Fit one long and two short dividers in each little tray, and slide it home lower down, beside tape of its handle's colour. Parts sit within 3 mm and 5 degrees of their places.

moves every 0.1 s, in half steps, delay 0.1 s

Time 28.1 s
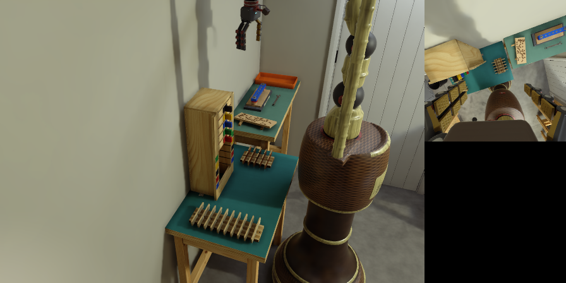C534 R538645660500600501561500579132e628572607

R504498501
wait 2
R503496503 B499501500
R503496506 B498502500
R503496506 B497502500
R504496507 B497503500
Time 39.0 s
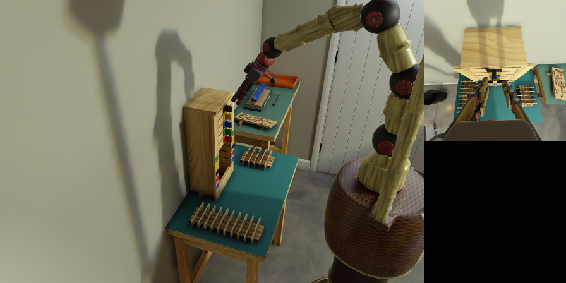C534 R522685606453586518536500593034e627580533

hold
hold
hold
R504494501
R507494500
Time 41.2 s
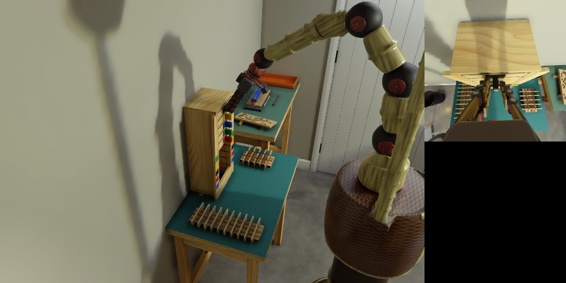C534 R514697608453587518536500593020e618585539

hold
hold
hold
R515496496
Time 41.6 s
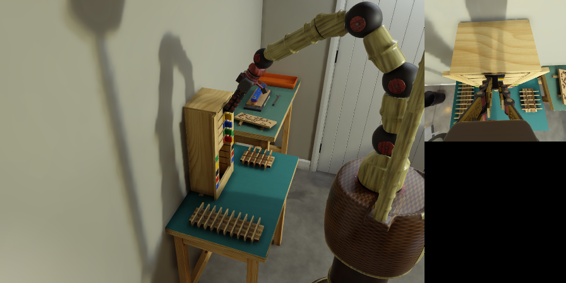C534 R514697608453587518536500593013e618585539

R529496491
R550496482
R568496476
R579496471
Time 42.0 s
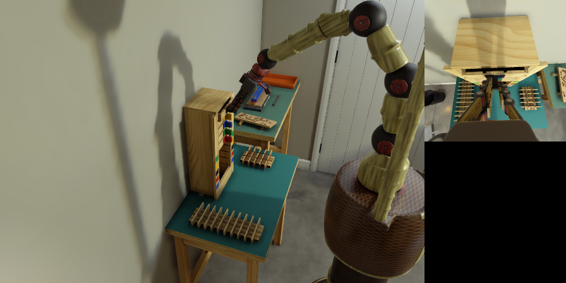C534 R519697606453587518536500593013e622584537

R581494471
R579496471
R579496471
R579496471
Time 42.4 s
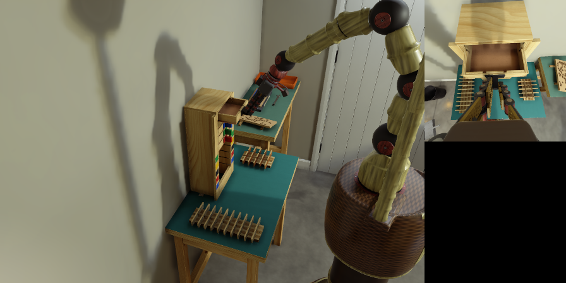C534 R536697600453586518536500593013e634580529

R580496469
R579496471
R572496474
R553498482
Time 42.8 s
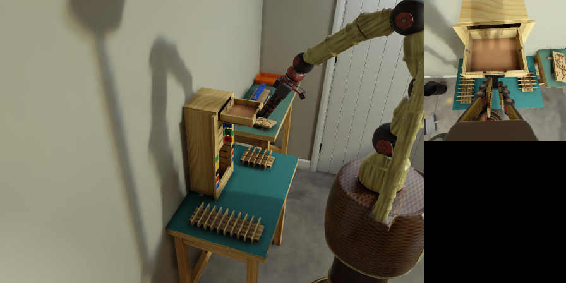C534 R553697593453587518536500593013e645578519

R533496489
R515496496
R504496501
hold
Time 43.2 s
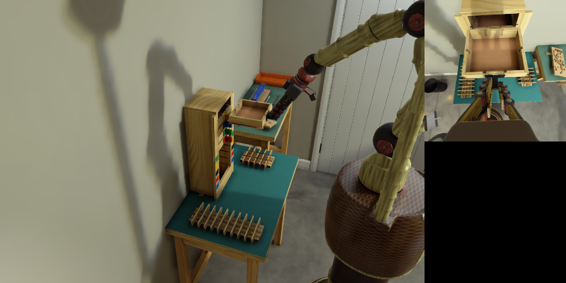C534 R561697590453587518536500593013e650578514

hold
hold
R504500498
R503508500e498510503
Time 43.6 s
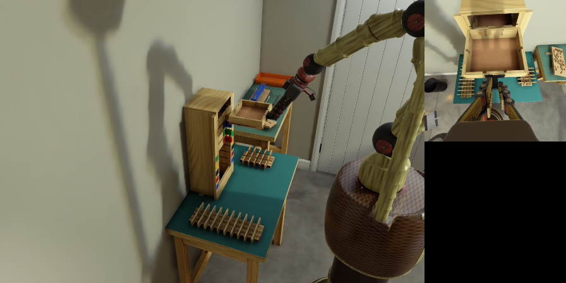C534 R561697590454587517536500593013e650578514

R503518500e499522502
R503526500e500530500
R503532500e499534502
R503538500e496536505
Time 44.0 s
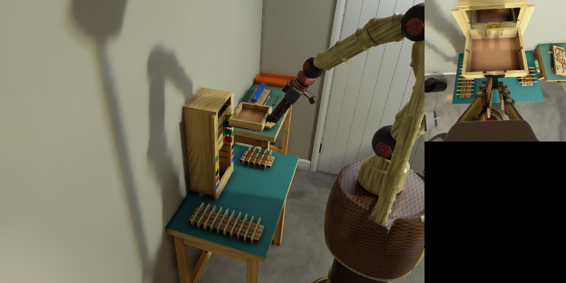C534 R561701590454587517536500593013e650582514

R503540500e495538506
R503536500e498538503
R503532500e499538502
R503532500e499536502
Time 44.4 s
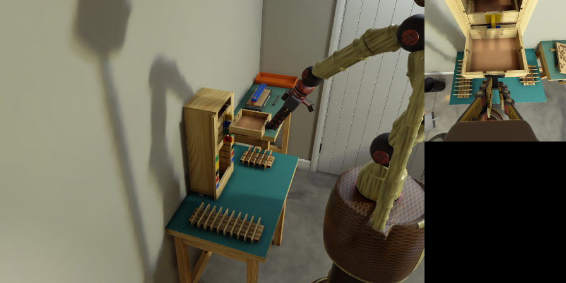C534 R561711590454587517536500593013e649590515

R503530500e499536502
R503530500e500536500
R503530500e500536500
R503532500e499536502
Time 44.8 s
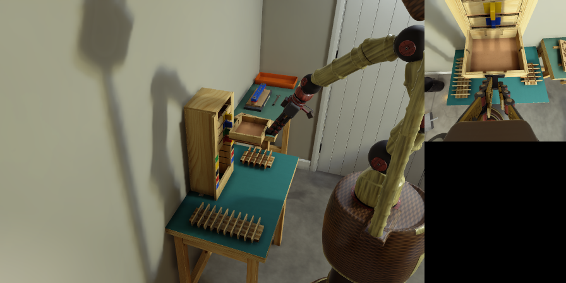C534 R561719590454587517536500593013e649598515

R503532500e499536502
R503532500e499536502
R503528500e500536500
R503530500e500536500
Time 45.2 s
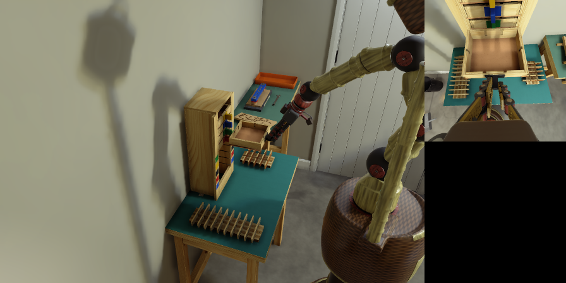C534 R561726590454587517536500593013e649606515

R503532500e499536502
R503530500e499536502
R503530500e499534502
R503528500e499534502
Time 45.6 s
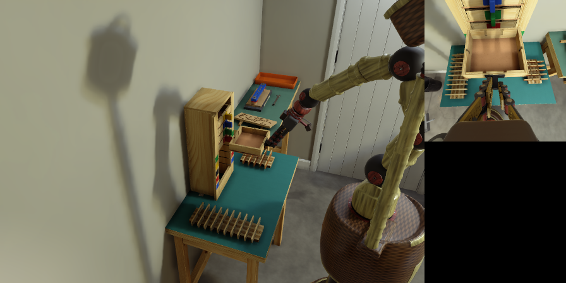C534 R561735590454587517536500593013e649614515

R503530500e499534502
R503528500e499534502
R503528500e499532502
R502528501e499532502
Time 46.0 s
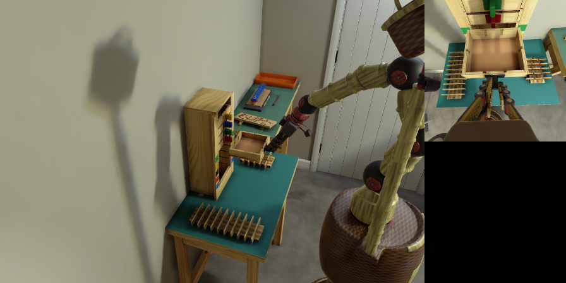C534 R561742590454587517536500593013e649621515

R502530501e499534502
R503530500e500534500
R503528500e500534500
R503528500e500534500
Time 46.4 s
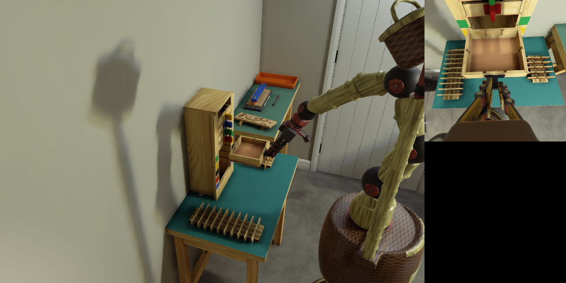C534 R561749590454587517536500593013e649629515

R503528500e500534500
R503528500e500534500
R503528500e500534500
R503530500e499534502
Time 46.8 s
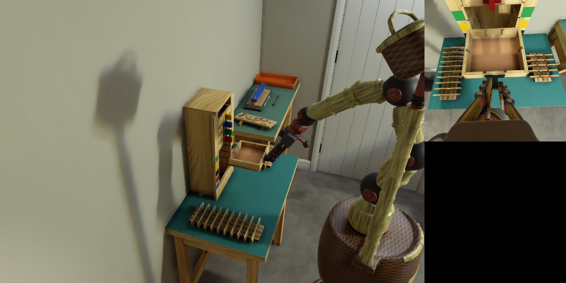C534 R561756590454587517536500593013e649636515

R501528498e499532502
R500526500e499530502
R502524501e499530502
R503524500e500530500
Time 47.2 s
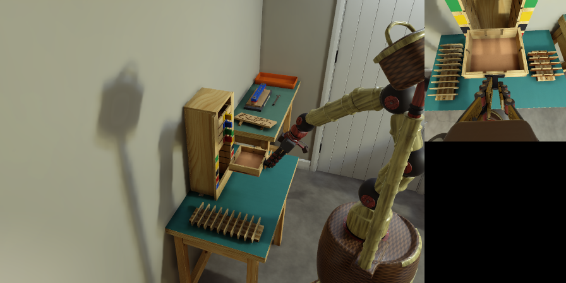C534 R561764590454587517536500593013e649643515

R503518500e502530497
R503510500e505526496
R503502500e502514497
Re500504500
